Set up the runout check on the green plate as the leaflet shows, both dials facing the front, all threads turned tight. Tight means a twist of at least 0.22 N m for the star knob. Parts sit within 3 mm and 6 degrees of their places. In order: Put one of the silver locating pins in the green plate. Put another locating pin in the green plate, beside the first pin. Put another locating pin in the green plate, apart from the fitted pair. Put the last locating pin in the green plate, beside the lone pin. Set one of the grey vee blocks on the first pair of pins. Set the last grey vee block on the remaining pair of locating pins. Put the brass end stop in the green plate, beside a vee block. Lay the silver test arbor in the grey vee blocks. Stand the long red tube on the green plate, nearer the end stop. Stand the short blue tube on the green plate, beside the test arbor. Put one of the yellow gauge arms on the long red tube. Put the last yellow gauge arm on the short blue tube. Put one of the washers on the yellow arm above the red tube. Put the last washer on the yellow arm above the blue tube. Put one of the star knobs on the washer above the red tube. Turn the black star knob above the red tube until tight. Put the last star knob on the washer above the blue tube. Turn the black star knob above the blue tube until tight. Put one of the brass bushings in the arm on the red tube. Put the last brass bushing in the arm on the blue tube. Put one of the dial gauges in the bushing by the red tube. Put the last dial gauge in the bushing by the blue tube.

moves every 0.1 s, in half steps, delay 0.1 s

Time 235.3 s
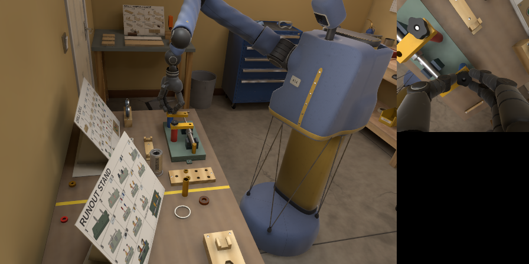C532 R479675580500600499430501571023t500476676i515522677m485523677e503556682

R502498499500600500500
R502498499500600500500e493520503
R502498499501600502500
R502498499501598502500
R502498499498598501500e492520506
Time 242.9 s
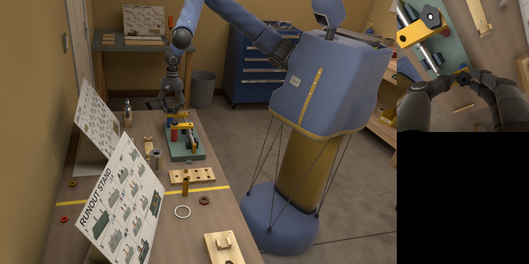C532 R480676580500600500405500530025t500476676i515523678m485524678e508543676

R503498497500566500500t500509497i500493498m500492497e465574530
R502498499500592500500m500490497
R500498500500600500500t500510497i500492498
R503496497501600502500t500511496i500492498m500490497
R503496497501598502500
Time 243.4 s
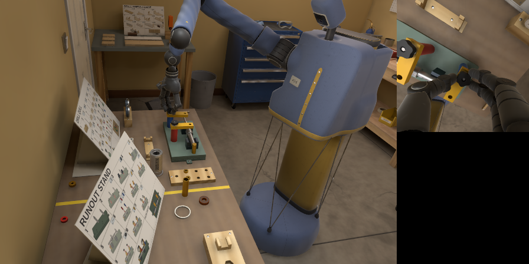C532 R479676579500600500460500592023t500477676i515522678m485523678e503556681

R502496499498596501500e492522509
R503496500498594501500
R503496500500594500500
R503496500500594500500e498504501
R503496500500592500500
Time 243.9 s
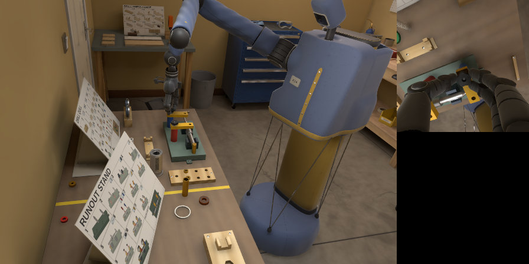C532 R479676580500600499538500593023t500477676i515522678m485523678e501559682

R504496499500592500500e497510503
R504496499500594500500
R504496499500594500500
R504496499498594501500e494518505
R504496499498594501500
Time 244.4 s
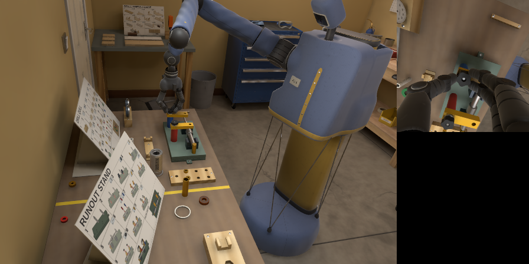C532 R479676580500600499595500530023t500476676i515521678m485523678e500562683

R504496499500596500500
R504496499500596500500e494516502
R506496498500594500500
R506496498500594500500
R504496499500596500500e495516504
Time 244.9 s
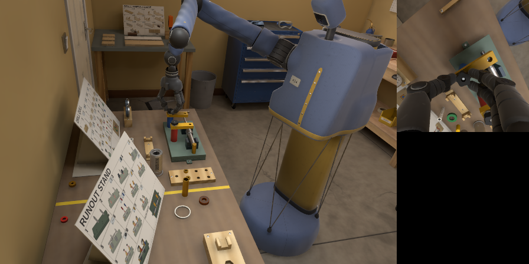C532 R479676581500600500584500445023t500475676i515520678m485522678e499566685

R505496496498596501500
R505496496500594503500
R504496499500594500500e496514501
R505496496500594500500
R505496496500596500500
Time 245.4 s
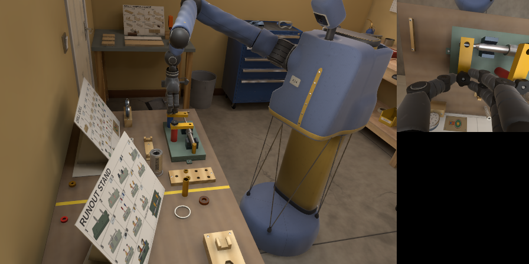C532 R479676580500600500510500400023t500475676i515520678m485522678e498569685

R505496496498596501500i500495498m500493498e495516504
R505496496498594501500
R505496496500592500500e502494499
R505496496500592500500e506480495
R505494496500592500500
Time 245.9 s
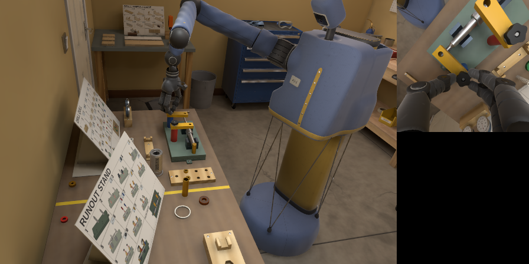C532 R480676580500600500424500436023t500475676i515521677m485522678e498568684

R503496497498594501500e498510504
R503496497498578501500
R503494497500540500500
R503496497
hold
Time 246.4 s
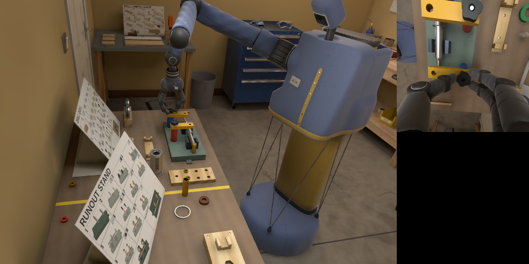C532 R480676580500600500403500475023t500476676i515521677m485523678e498570685

hold
R503496497498496501500t500506498i500496499m500495498e503494503
R503498497500488500500t500501500i500499500m500499500e505482496
R503498497500474500500t500499500i500501500m500501500e508474494
R503496497500456500500t500497500i500503500m500503500
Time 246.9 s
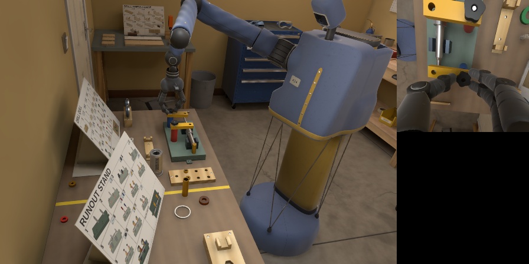C532 R480676580500600500406500466025t500475676i515522678m485524678e499566684

R503496500500432500500t500496500i500504500m500504500e504490502
R503498503500416500500t500495500i500506500m500505500
R503496503500408500500t500497500i500505500e504490499
R501496502500404500500
R503496500500406500500i500502500e505488496
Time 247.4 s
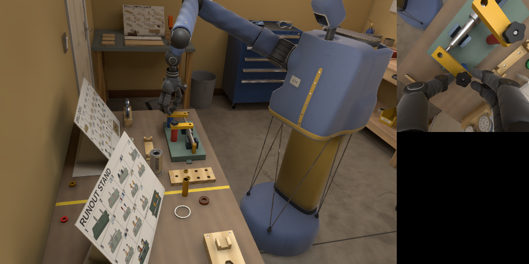C532 R480676580500600499464499407037t500470676i515528678m485530678e501562684

R503498500500406500500
R502496499500406500500e503488495
R501498502502408499500
R500496500500410500500
R500498500500408500500
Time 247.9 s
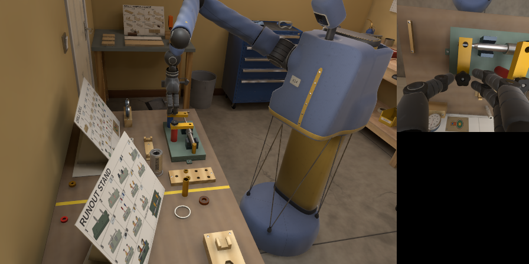C532 R479676580500600499540499408037t500470676i515529678m485530678e502559683

R502496499500406500500
R502496499500406500500
R502496499501406502500
R502496499501406502500e504488492
R503496497500406500500e507482492
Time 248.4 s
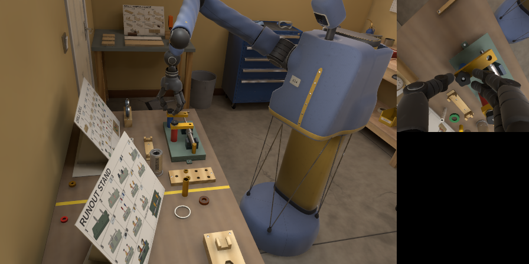C532 R479676580500600500596500473037t500470676i515529678m485530678e503556682

R503496497500404500500
R502498499500404500500e505486493
R502498499500402500500
R503496497500402500500e507486492
R504496499500402500500
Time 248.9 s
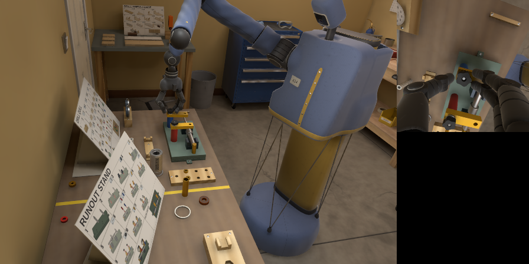C532 R479676580500600499580500560037t500470676i515529678m485530678e505551680

R504496499500402500500e505484491
R504496499500400500500
R504496499500400500500e507482489
R504498499500402500500
R504496499500402500500e508482488
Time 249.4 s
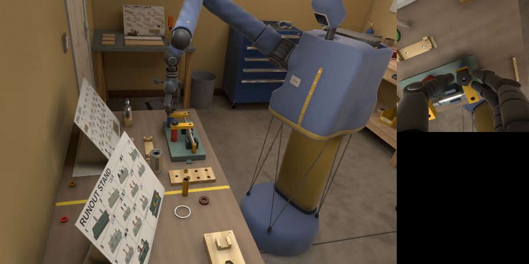C532 R479676580500600500500500600037t500470676i515529678m485530678e507546677

R504496499500402500500
R504496499500402500500
R504496499500402500500t500501500i500498500m500498499e510482487
R503498500500402500500t500503499m500497499
R503496500500404500500t500501500m500498500e510480487
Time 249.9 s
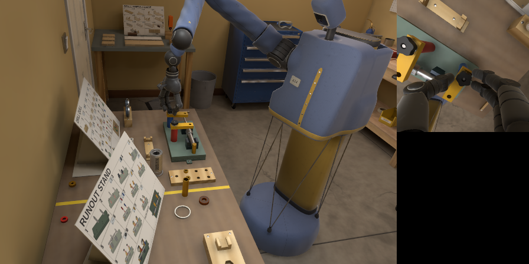C532 R480676579500600500420500560035t500471676i515528678m485528678e510540674

R504496502500434500500t500503500i500498500m500497500
R504496499500472500500t500500501i500500501m500500501
hold
Rt500502500i500498500m500498500
Rt500505500i500494500m500494500
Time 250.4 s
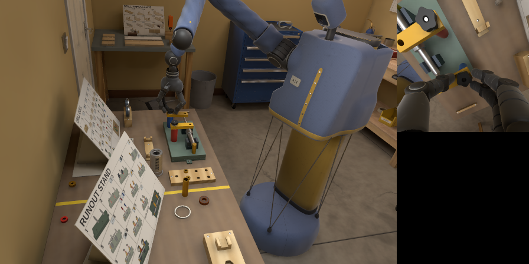C532 R480676580500600500406500534033t500472677i515527679m485527679e511537673

Rt500505500
Rt500502499i500498499m500498499
Rt500505498i500497498m500495498
Rt500510496i500494497m500492497
R503496500500504500500t500508497i500495498
R502496499500534500500i500496499e475546523
R502496499500572500500t500507498e465568533
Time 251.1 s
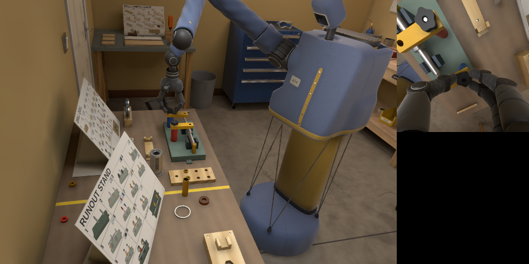C532 R480676579500600500407500538025t500476676i515522677m485524678e509541675

R500496500500592500500t500508498
R502496499501598502500t500509497i500495499m500492497
R503496497501598502500t500512496i500494499m500491497
R503496497498598501500e489524509
R503496500498598501500m500490497
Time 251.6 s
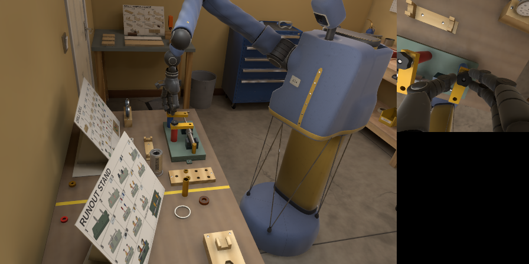C532 R479676579500600500469500595024t500476676i515522678m485524678e505550679

R503496500500598500500
R503496500500598500500e491522505
R503496500500598500500
R504496499500598500500
R504496499500598500500e491520505
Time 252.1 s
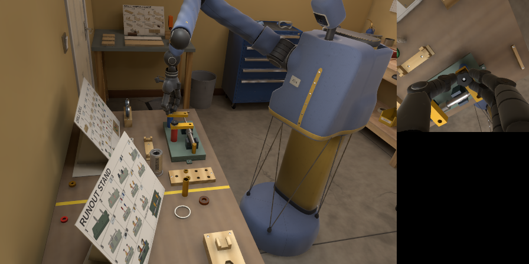C532 R479676580500600499557501582024t500476676i515522678m485524678e503556681

R504496499500598500500
R506496501500598500500
R506496501500598500500e493520508
R504496499501598502500
R506496498501598502500e493518503
